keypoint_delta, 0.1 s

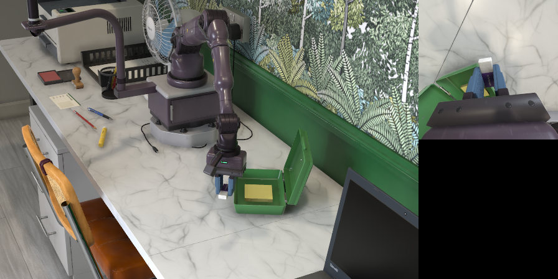R 56 918 1571, -1 100 -5, -97 1 25, 21. Camera 996, 1 44 90, 100 -1 0

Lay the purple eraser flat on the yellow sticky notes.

R541500538491500506506500496
